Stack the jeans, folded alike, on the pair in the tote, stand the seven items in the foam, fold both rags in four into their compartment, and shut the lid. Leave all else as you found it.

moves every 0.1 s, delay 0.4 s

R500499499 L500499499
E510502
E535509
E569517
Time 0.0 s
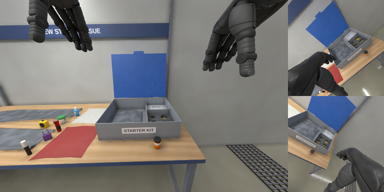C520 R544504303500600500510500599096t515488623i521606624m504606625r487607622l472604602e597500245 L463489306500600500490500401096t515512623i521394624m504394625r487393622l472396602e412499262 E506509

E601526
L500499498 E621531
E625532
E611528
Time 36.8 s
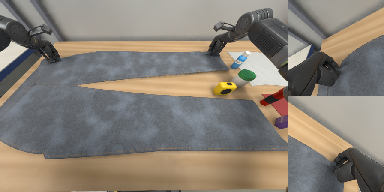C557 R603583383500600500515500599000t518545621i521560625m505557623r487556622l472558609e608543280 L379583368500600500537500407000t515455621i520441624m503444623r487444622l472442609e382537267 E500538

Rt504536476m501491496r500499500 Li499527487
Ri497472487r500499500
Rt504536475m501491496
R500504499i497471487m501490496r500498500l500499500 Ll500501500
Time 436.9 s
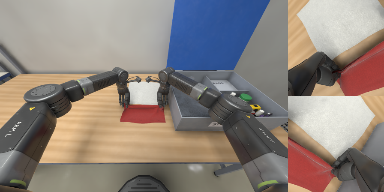C545 R529624355500579438500562579000t515540624i522552626m503549626r487548621l472550610e580570303 L473624355500579438500438421000t517459623i523448626m503454625r487452622l472450609e422559305 E500538

Rt500496500i500503500m500504500l501507499 Lt500502500i500499500
Ri501497501m499499501r500503500 Lm500501500
Rl501503500
Li500501500
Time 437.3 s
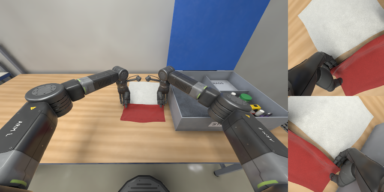C545 R529623356500579439500561579034t515522624i520572625m505571624r487568622l472568610e579569304 L473623356500579438500438421036t515479624i521427625m504430625r487430621l472430610e423559305 E500538

Rm500499500
hold
hold
R499498502t500496500i500505500m500505500r500505500l500505500 L500498502t500504500i500495500m500495500r500495500l500495500
R499497505 L500497505501500500500
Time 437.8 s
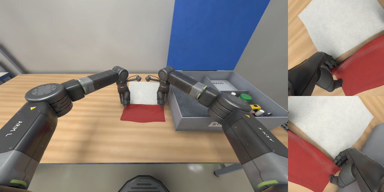C545 R529623356500579439500561579035t515522624i521571625m504571625r488572622l473574609e579569304 L473623356500579438500438421035t515478624i521428625m504429625r487429621l473426610e423559305 E500538

R499495509502500500500 L500495509502500500500t500504500i500496500
R500494511t500498500i500502500r500502500 L500493511503500500500r500498500
R500492510504501501500t500493500i500507500m500506500r500506500l500506500 L500491511504500500500t500507500i500494500m500494500r500493500l500494500
R500491508505501501500t500491500i500508500m500508500r500508500l500508500 L500490508505500500500t500509500i500492500m500492500r500492500l500492500
R501489506507500500500 L500488505507500500500
R500487504509500500500 L500486504510500500500e490489498
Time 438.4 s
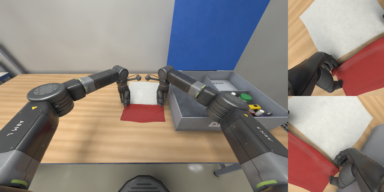C545 R529622358500579439500561579043t515518624i521576625m504576625r488576622l473578610e577569304 L473622358500579439500439421043t515482624i521424625m504424625r487424621l473422610e425559305 E500538

R500485503511500500500 L500485503511500500500
R500484502512500500500 L500484502511500500500
R500483501511500500500 L500483501510500500500
R500483501510500500500 L500483501510500500500
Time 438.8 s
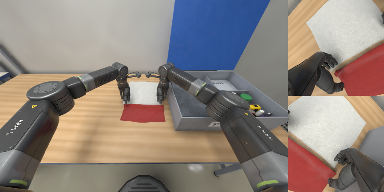C545 R529619362499583444500556583058t515511624i521583625m504583625r488584622l472586610e576567305 L473619362500583444500444417058t515490624i521417625m504417625r487416621l473414610e425557306 E500538

R501486500507500500500 L500486500508500500500
R500490498505500500500 L500490499505500500500
R500494499
R500497499 L500497499501500500500
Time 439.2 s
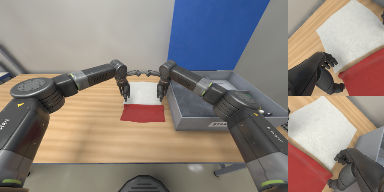C545 R529613364499591458500542591060t515509624i521584625m504584625r488585622l473587610e583565303 L473613364500591458500458409060t515491624i521416625m504416625r487416621l473413610e419552304 E500538

hold
hold
hold
R498498498501498500500t500496500i500505500m500505500r500505500l500502500 L497498500501500500500t500505500i500495500m500495500r500494500l500495499
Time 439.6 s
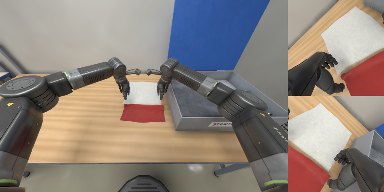C545 R529609365500594466501534594060t515509624i521584625m504584625r488585622l473587610e586564303 L473609365500594465500465406060t515491624i521416625m504416625r487416621l473413610e416550303 E500538

R497498497502495500500t500492500i500508500m500508500r500508500l500505499e502497500 L493497501502500500500t500508500i500492500m500492500r500491500l500493498
R495497495503492501500l500505498 L488496502503500500500
R494497494503490501500l500505498 L484496503504500500500
R492496494504487501500 L480495504505500500500
R491497493505485501500 L478494505506500500500e484497492
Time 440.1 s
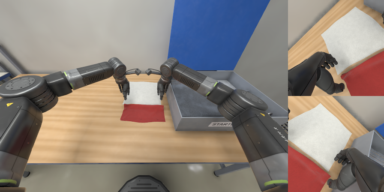C545 R529609365500594466500534594061t515509624i521585625m504585625r488586622l472587610e586564303 L473609365500594466500466406062t515492624i521415625m504415625r487415621l473412609e416550303 E500538

R491497492505485502500 L479494505506500500500e485497492
R491498492505485502500 L479495505506500500500e485497491
R490498492505485501500 L480496504506500500500
R490499492505485501500 L481496504507500500500
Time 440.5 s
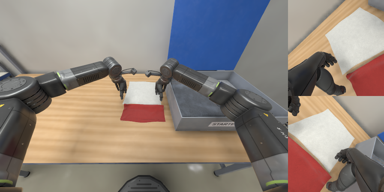C545 R526608363503595470486530594075t515501624i521592625m504592625r488592622l473591608e588564302 L467608367500596471500471404076t515499624i521408625m504408625r487407621l473407608e411550300 E500538

R491499492505485502500 L482496504506500500500
R491499492505485502500 L483496504505500500500
R490499492504484502500 L485497504504500500500
R491500492502484503500 L486498503504500500500
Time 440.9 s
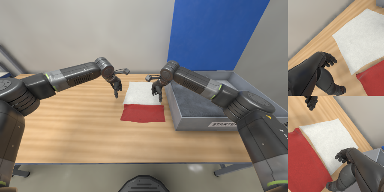C545 R523608361507597478465523591075t515501624i521592625m504592625r488592622l473592608e590565301 L458607370500598480500480402076t515499624i521408625m504408625r487407621l473407608e404549297 E500538

R491500492502484503500 L486498503503500500500
R491500492502485503500 L487497503503500500500
R490501491502485503500 L488497503503500500500
R490502491502485503500 L488498503503500501500
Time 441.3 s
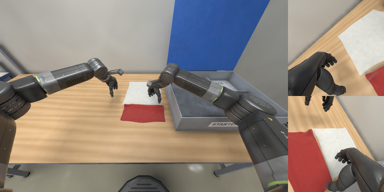C545 R519608358509599487446516582075t515501624i521592625m504592625r488592622l473592608e592567300 L451606372500599487499487401076t515499624i521408625m504408625r487407621l473407608e399550294 E500538

R490502491502484503500 L489498503503500500500
R490502492502484503500 L489497503504500500500
R491504492502484503500 L488497503504499500500
R491504492502485503500e498504500 L488498503503500500500
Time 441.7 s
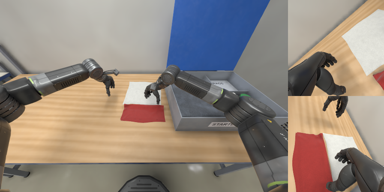C545 R515609355507599491428511569075t515501624i521592625m504592625r488592622l473592608e593569299 L445605374500600491499491400076t515499624i521408625m504408625r487407621l473407608e396550291 E500538

R491504492502485503500 L488499503503500500500
R491504492502484503500 L487498503503500500500
R490506491502484503500 L486498504503500500500e496499497
R490508491501484503500 L485498505e497498497
